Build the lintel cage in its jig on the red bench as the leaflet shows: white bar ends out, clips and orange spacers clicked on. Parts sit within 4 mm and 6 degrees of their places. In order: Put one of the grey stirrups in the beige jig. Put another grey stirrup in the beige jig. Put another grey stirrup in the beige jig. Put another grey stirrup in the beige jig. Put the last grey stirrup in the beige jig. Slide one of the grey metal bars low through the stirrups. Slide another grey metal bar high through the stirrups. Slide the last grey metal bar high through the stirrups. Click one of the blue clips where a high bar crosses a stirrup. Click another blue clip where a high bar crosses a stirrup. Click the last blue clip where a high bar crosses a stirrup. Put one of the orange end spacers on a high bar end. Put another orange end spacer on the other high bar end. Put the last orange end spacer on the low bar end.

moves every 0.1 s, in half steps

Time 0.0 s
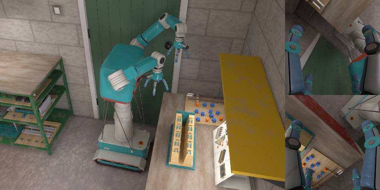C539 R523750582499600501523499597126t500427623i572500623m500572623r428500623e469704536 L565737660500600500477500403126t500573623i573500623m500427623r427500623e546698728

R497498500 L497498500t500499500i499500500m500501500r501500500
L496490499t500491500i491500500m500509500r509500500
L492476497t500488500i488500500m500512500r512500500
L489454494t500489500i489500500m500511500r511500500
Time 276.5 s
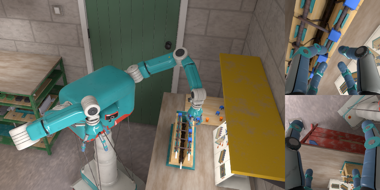C539 R447730450500600501568499573126t500427623i572500623m500572623r428500623e382698427 L580776532500600500552500585034t500524623i524500623m500476623r476500623e562702599

L526498581502536501500
L528496575502536501500
L530496566504538501500
L531496562504538501500
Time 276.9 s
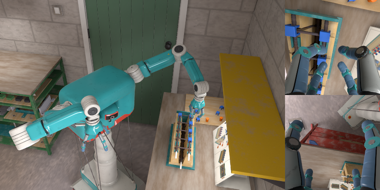C539 R447730450500600501568499573126t500427623i572500623m500572623r428500623e382698427 L586776548499600501574500567034t500524623i524500623m500476623r476500623e561705613

L530496559503536502500
L530500559503536502500
L528506562502538501500
L525512565502536501500
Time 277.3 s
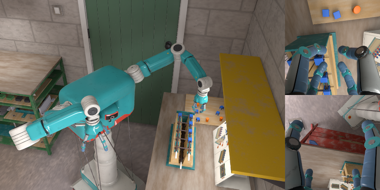C539 R447730450500600501568499573126t500427623i572500623m500572623r428500623e382698427 L593777562498600504590500543034t500524623i524500623m500476623r476500623e559707621

L522520570500536500500
L518528572498536499500
L514534577497536500500
L513538578497538500500
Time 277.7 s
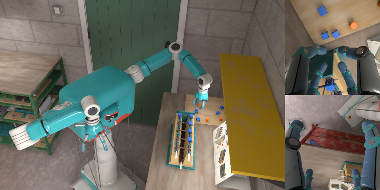C539 R447730450500600501568499573126t500427623i572500623m500572623r428500623e382698427 L598783578499600503599501517034t500524623i524500623m500476623r476500623e556711632

L513540581496538499500
L513542578496536499500
L511548564497530500500
L508552549498522499500
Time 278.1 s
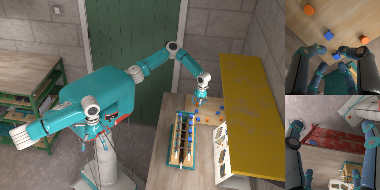C539 R446730450500600501568499573126t500427623i572500623m500572623r428500623e382698427 L601794594499600501600501490034t500524623i524500623m500476623r476500623e552714640

L504544528498512499500
L500530510
L500514500
hold
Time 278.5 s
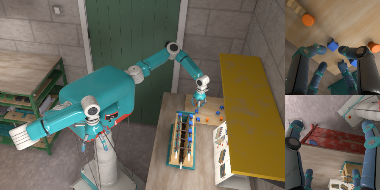C539 R447730450500600501568499573126t500427623i572500623m500572623r428500623e382698427 L601801597500600500599500485034t500524623i524500623m500476623r476500623e552716640

L499498502500500500500
hold
L499500502e502494494
L500508500
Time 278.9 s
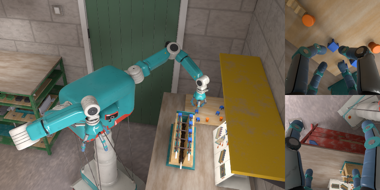C539 R447730450500600501568499573126t500427623i572500623m500572623r428500623e382698427 L601802597500600500599500485034t500524623i524500623m500476623r476500623e552715640

L501518498
L499534502
L499540502
L499536502
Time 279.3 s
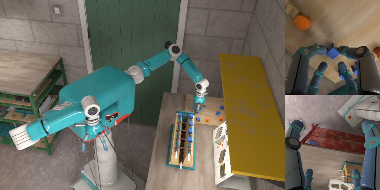C539 R447730450500600501568499573126t500427623i572500623m500572623r428500623e382698427 L601810597499600500599501485034t500524623i524500623m500476623r476500623e554717637

L500526500
L499512502
hold
hold
hold
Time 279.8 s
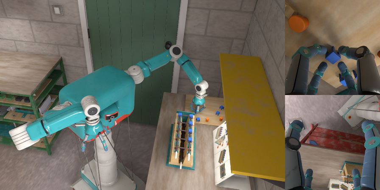C539 R447730450500600501568499573126t500427623i572500623m500572623r428500623e382698427 L601813598500600500599500485034t500524623i524500623m500476623r476500623e556718636

Lt500495500i496500500m500505500r505500500
hold
Lt500495500i496500500m500505500r505500500
L500498500t500495500i495500500m500505500r505500500
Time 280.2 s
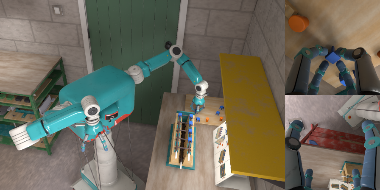C539 R447730450500600501568499573126t500427623i572500623m500572623r428500623e382698427 L601813598500600500599500485024t500518623i520500623m500481623r481500623e556718636

Lt500495500i495500500m500505500r505500500
Lt500495500i495500500m500505500r505500500
Lt500499500i495500500m500501500
Lt500497499i497500499m500504498r504500498
Lt500492496i490500495m500512494r512500494
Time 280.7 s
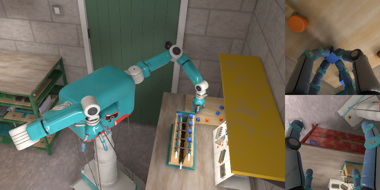C539 R447730450500600501568499573126t500427623i572500623m500572623r428500623e382698427 L602813597500600500599500485020t500516624i516500624m500483624r484500624e556718636

Lt500487493i483500490m500519490r519500490
L499496502t500485492i481500489m500521489r520500489
L500492500t500486492m500520489
L498486499
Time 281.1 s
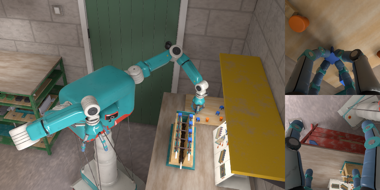C539 R447730450500600501568499573126t500427623i572500623m500572623r428500623e382698427 L602812597500600500599500485017t500514623i515500623m500484623r485500623e555718636

L497480500
L499462494r520500489
L501434486501500498500
L502416468502500497500
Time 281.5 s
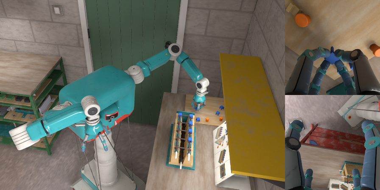C539 R447730450500600501568499573126t500427623i572500623m500572623r428500623e382698427 L602804596500600500599500485016t500514623i515500623m500484623r485500623e553716638

L499410449502500494500
L487414435502500494500
L471422430499502494500
L454430429496502495500
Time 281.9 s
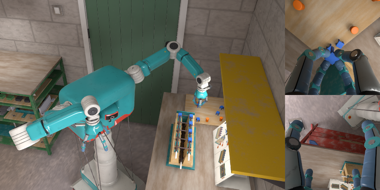C539 R447730450500600501568499573126t500427623i572500623m500572623r428500623e382698427 L599785582505600501599495484016t500514623i515500623m500484623r485500623e553712637

L437442431492502497500e495482496
L427450431490502497500e494482498
L424452431490500497500e496484495
L425454434490500497500e501484488
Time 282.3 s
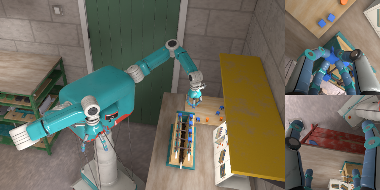C539 R446730450500600501568499573126t500427623i572500623m500572623r428500623e382698427 L584774567508600495598491484016t500514623i515500623m500484623r485500623e552708636

L424454431488502499500e503482482
L425464430e510478467
L430482430498502503500e518476448
L442506435505502506500
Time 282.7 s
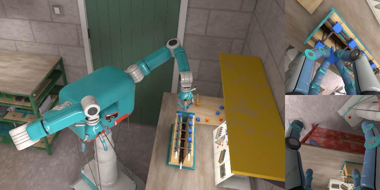C539 R446730450500600501568499573126t500427623i572500623m500572623r428500623e382698427 L568767551508599489598490483016t500514623i515500623m500484623r485500623e554703628

L457534441511502511500
L471544455514500511500
L484536472511500509500
L493520487506500505500
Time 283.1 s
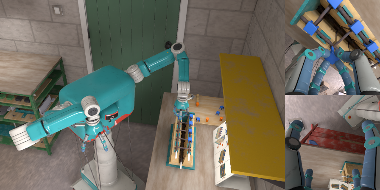C539 R447730450500600501568499573126t500427623i572500623m500572623r428500623e382698427 L561775541501600499598499482016t500514623i515500623m500484623r485500623e560702612

L497508498
L499500502
hold
hold
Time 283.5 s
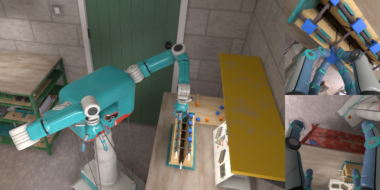C539 R447730450500600501568499573126t500427623i572500623m500572623r428500623e382698427 L560776541500600500598500482016t500514623i515500623m500484623r485500623e560702610

L499504502
L500514500499502502500
L502526501
L502530501
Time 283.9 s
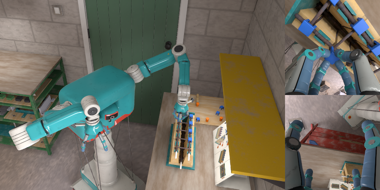C539 R447730450500600501568499573126t500427623i572500623m500572623r428500623e382698427 L560780541499600500598501482016t500514623i515500623m500484623r485500623e561704610

L500526500498500499500
L500518500
L500508503
Lt500490495i486500493m500515493r515500492
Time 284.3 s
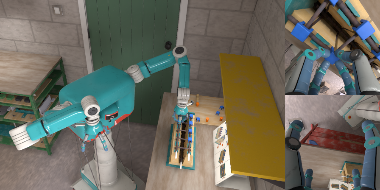C539 R447730450500600501568499573126t500427623i572500623m500572623r428500623e382698427 L561785541500600499598500481016t500514623i515500623m500484623r485500623e562706609

Lt500497499i495500498m500505498r505500498
Lt500501500i501500500m500499500r499500500
Lt500502500i502500500m500498500r498500500
Lt500503500i503500500m500497500r497500500
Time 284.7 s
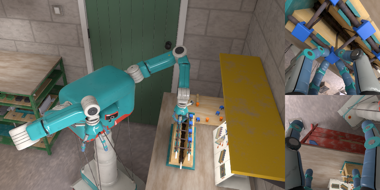C539 R447730450500600501568499573126t500427623i572500623m500572623r428500623e382698427 L561785541500600499598500482021t500516623i517500623m500482624r483500624e562706610

Lt500504500i504500500m500496500r496500500
Lt500507500i505500500m500495500r495500500
Lt500507500m500497500
Lt500506500
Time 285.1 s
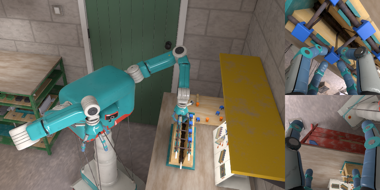C539 R447730450500600501568499573126t500427623i572500623m500572623r428500623e382698427 L561785541500600499598500482032t500523623i522500623m500478624r478500624e562706610

Lt500504500
L500496500
L500486500
L497478500t500498500
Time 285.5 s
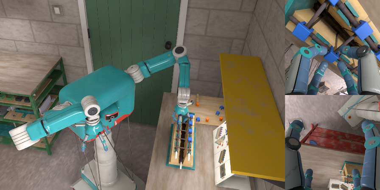C539 R447730450500600501568499573126t500427623i572500623m500572623r428500623e382698427 L561783541500600499598500482035t500525623i522500623m500478624r478500624e562705610

L497482500
hold
Lt500499500
Lt500497500i496500500m500505499r505500499
Lt500489500i490500500m500506499r506500499
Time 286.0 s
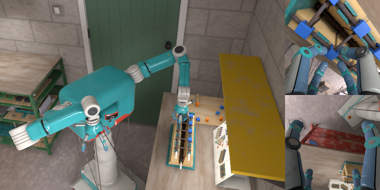C539 R447730450500600501568499573126t500427623i572500623m500572623r428500623e382698427 L561782541500600499598500482031t500522623i522500623m500478623r478500623e561705610

Li495500500m500506500r506500500
Lt500495500i494500500m500505500r505500500
Lt500497500i496500500m500505500r505500500
Li497500499m500502499r503500499
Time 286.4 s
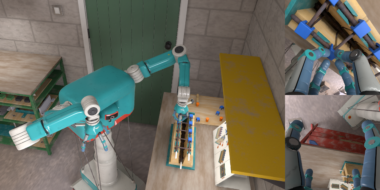C539 R447730450500600501568499573126t500427623i572500623m500572623r428500623e382698427 L561782541500600499598500482015t500514623i515500624m500485623r485500623e561705610

Lt500494497i491500495m500508496r508500496
Lt500498499i496500498m500504499r503500499
L499498502t500495498i492500497m500508497r508500497
L499504502t500501502i502500503m500499502r499500502
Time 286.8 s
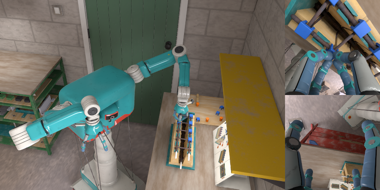C539 R447730450500600501568499573126t500427623i572500623m500572623r428500623e382698427 L561782541500600499598500482005t500509621i508500621m500491621r490500621e561705610

L500512503t500498499i498500499m500503499r503500499
L500518503t500501501i502500502m500499502r499500502e501500493
L499518504t500497498i496500498m500504498r504500498
L499520504t500493497i490500495m500510495r510500495
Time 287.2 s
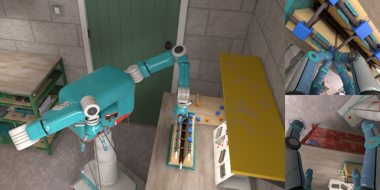C539 R446730450500600501568499573126t500427623i572500623m500572623r428500623e382698427 L561783541501600498598499481004t500509622i508500621m500491621r492500621e561705610

Lt500488493i484500490m500516490r516500490
Lt500489494i485500491r514500491
L498518506m500514492r513500492
L498514506i487500492
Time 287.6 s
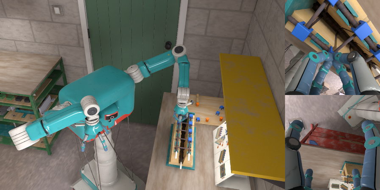C539 R446730450500600501568499573126t500427623i572500623m500572623r428500623e382698427 L561784541501600498598499482000t500507621i506500620m500493620r494500620e561705610

L498502503503500502500t500495497i492500496m500508496r507500496
L498490503t500503500i502500500m500499500r498500500
L497488500t500515502i516500503m500485503r484500503
Li516500503m500485503r484500503
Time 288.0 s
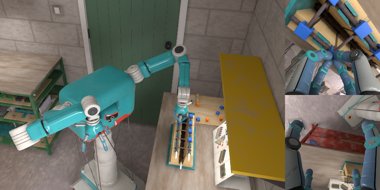C539 R447730450500600501568499573126t500427623i572500623m500572623r428500623e382698427 L561782541500600499598500481016t500516622i513500622m500487622r487500621e561704609

hold
Lm500494501
Lt500502500
L499498502
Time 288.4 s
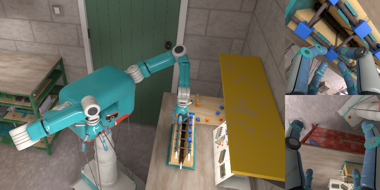C539 R447730450500600501568499573126t500427623i572500623m500572623r428500623e382698427 L561782541500600499598500481031t500522623i522500623m500478623r477500623e561704609

L499506502
L499512502
L499508502
hold
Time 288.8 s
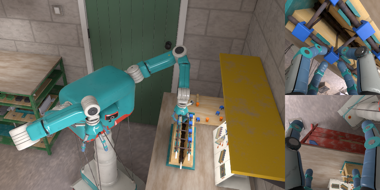C539 R447730450500600501568499573126t500427623i572500623m500572623r428500623e382698427 L561784541500600499598500481032t500523623i522500623m500478623r477500623e561705609

hold
L497500500
L496502502
hold
hold
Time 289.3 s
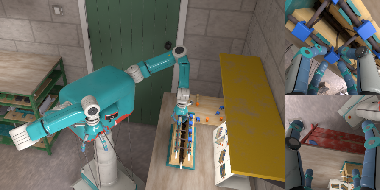C539 R447730450500600501568499573126t500427623i572500623m500572623r428500623e382698427 L560785541500600499598500482032t500523623i522500623m500478623r477500623e561705609

Lt500497501i495500500m500505500r505500500
Lt500496501i494500500m500506500
Lt500495500i494500500m500506500r506500500
Lt500494500i494500500m500506500r506500500
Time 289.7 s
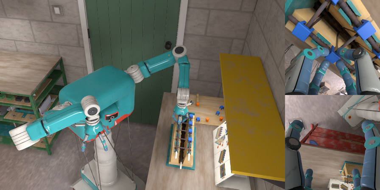C539 R447730450500600501568499573126t500427623i572500623m500572623r428500623e382698427 L560785541500600499598500482023t500519623i517500624m500483624r482500623e561705609

Lt500494500i494500500m500506500r506500500
Lt500495500i498500499m500501499r501500499
Lt500497498i493500497m500507497r506500497
Lt500493495i486500492m500514492r514500493
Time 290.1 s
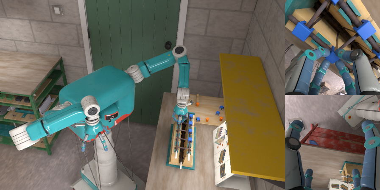C539 R447730450500600501568499573126t500427623i572500623m500572623r428500623e382698427 L560785541500600499598500482019t500516623i516500624m500484624r484500623e561705609

Lt500488493i479500488m500521488r520500489
Lt500487493i479500488m500522488r521500488
Lm500521488
L499496502
L499494502r520500489
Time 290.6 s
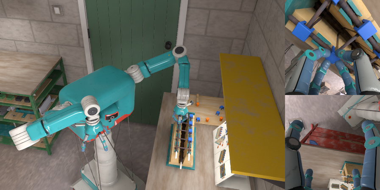C539 R447730450500600501568499573126t500427623i572500623m500572623r428500623e382698427 L560785541500600499598500482017t500515622i515500623m500485623r485500623e561705609

L499490502
L497488500
hold
L500496500
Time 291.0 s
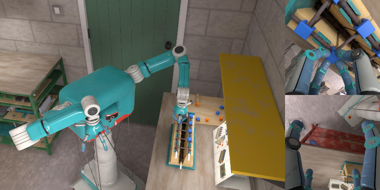C539 R447730450500600501568499573126t500427623i572500623m500572623r428500623e382698427 L560783541500600499598500482017t500515622i515500623m500485623r485500623e561705609

hold
hold
L499484502
L500470500498498499500
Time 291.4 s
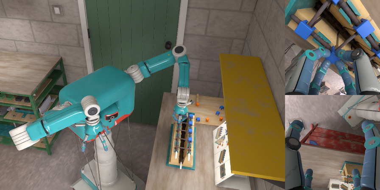C539 R447730450500600501568499573126t500427623i572500623m500572623r428500623e382698427 L560782541500600499598500481017t500515622i515500623m500485623r485500623e561704610

L509452492497488498500
L518440483496478499500
L521444476496470499500
L520456470496466499500
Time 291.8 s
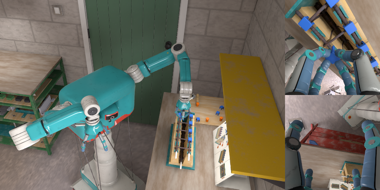C539 R447730450500600501568499573126t500427623i572500623m500572623r428500623e382698427 L564771538501600497600499497017t500515622i515500623m500485623r485500623e560701610

L514466463496464502500
L507474455498464503500e498482460
L501482450499464504500
L496486446498464506500
